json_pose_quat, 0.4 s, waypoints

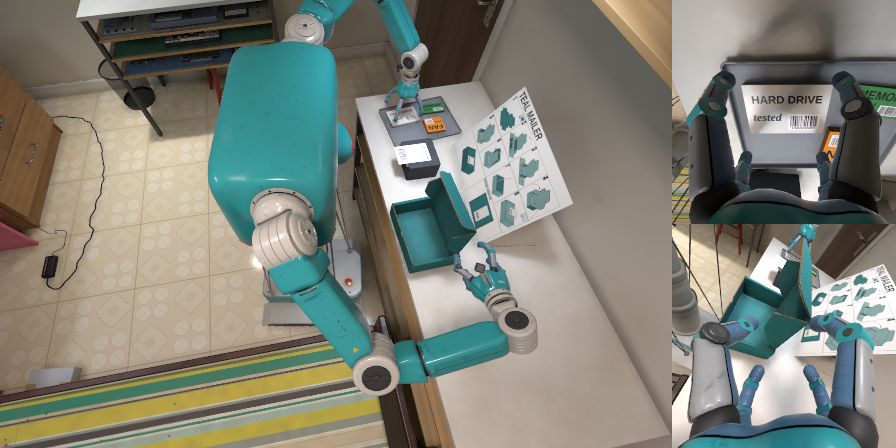R 466 -233 218, -9 88 -47, 97 -2 -22, 74, tips 0 -44 123, 44 0 123, 0 44 123, -44 0 123. L 378 448 60, 0 0 -100, 49 87 0, 126, tips 0 70 123, 70 0 123, 0 -69 124, -70 0 123. Base. Camera 135 -542 1014, -1 46 -89, 100 0 -1
{"right": {"position": [0.466, -0.233, 0.218], "rotation": [0.421, -0.652, -0.557, -0.294], "gripper": 0.074, "thumb": [0.000, -0.044, 0.123], "index": [0.044, 0.000, 0.123], "middle": [0.000, 0.044, 0.123], "ring": [-0.044, 0.000, 0.123]}, "left": {"position": [0.378, 0.448, 0.060], "rotation": [0.000, -0.253, -0.967, -0.002], "gripper": 0.126, "thumb": [0.000, 0.070, 0.123], "index": [0.070, 0.000, 0.123], "middle": [0.000, -0.069, 0.124], "ring": [-0.070, 0.000, 0.123]}, "base": [0.000, 0.000, 0.000]}

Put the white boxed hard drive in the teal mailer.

{"right": {"middle": [0.000, 0.045, 0.123], "ring": [-0.043, 0.000, 0.123]}, "left": {"position": [0.380, 0.437, 0.012], "rotation": [0.002, -0.249, -0.969, 0.002], "thumb": [0.000, 0.073, 0.123], "index": [0.073, 0.000, 0.123], "middle": [0.000, -0.072, 0.124], "ring": [-0.072, 0.000, 0.123]}}
